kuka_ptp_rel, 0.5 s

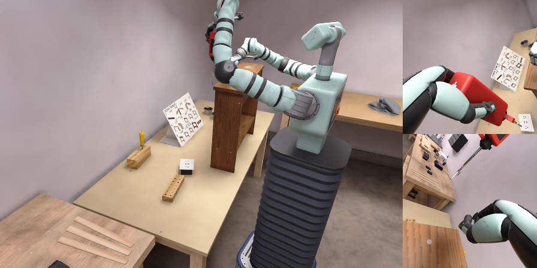R joints 72 52 -39 101 112 -75 21, 488 -58 1347, 13 24 -96, 45 85 27, 0, tips 29 54 86, 17 35 54, 5 34 53. L joints 99 49 -31 82 127 -131 79, 479 141 1542, 5 -9 -99, -92 38 -8, 31, tips 31 -16 103, 14 -63 105, 3 -57 104. Torso joints 438. Base. Camera -197 1321 1787, 46 -75 -47, -84 -54 4

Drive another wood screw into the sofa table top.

L: GRIP(16.3)
SET_base({forward 4.6, left -58.3, turn_left 0.88})
